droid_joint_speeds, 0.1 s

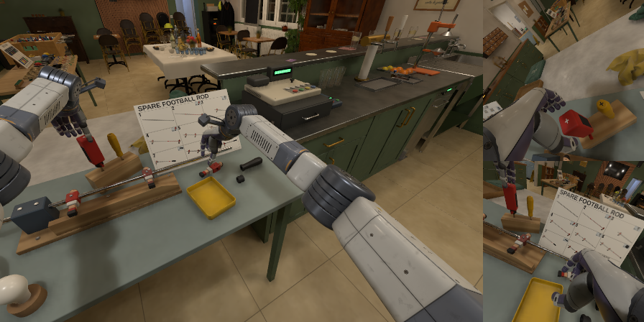R joints 77 -7 -60 37 71 -59 9, 702 146 166, -18 29 -94, 84 55 1, 28, tips 15 17 124, 15 77 125, 7 44 74, -10 41 66, -22 39 60. L joints 93 38 -80 29 53 -73 51, 726 574 234, 0 0 -100, -52 -85 0, 68, tips 15 -5 124, 21 -88 126, 4 -88 125, -12 -89 122, -27 -91 109. Torso joints 723. Base. Head 2 38. Camera 136 3 597, 79 3 -62, 4 -100 0

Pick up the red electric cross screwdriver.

[0.00, 0.01, 0.00, 0.03, -0.01, 0.00, 0.02, 0.71, 0.000, 0.000, 0.000, 0.000, 0.000, 0.000, 0.000, 0.000, 0.000, 0.000, 0.000, 0.000, 0.000, 0.000, 0.000, -0.23, 0.06, 0.04, 0.10, -0.04, 0.15, 0.14, 0.29, 0.000, 0.000, 0.000, 0.000, 0.000, 0.000, 0.000, 0.000, 0.000, 0.000, 0.000, 0.000, 0.000, 0.000, 0.000, 0.000, 0.000, 0.000, 0.00, 0.00, 0.00]
